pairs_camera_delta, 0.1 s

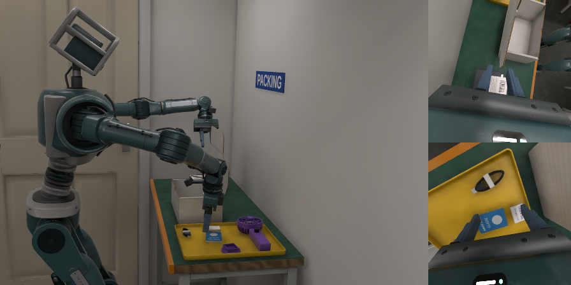R -27 279 1536, -16 94 31, 2 -31 95, 88. L -31 8 1986, 8 91 -41, -98 -1 -20, 30. Base. Camera 594, 3 -98 -17

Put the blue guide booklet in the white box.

R: position x=+14 y=+6 z=-7 rotation rx=-3.5 ry=+0.0 rz=-3.5 | L: position x=+0 y=+0 z=+0 | base forward=+0 left=+0 turn_left=+0.0
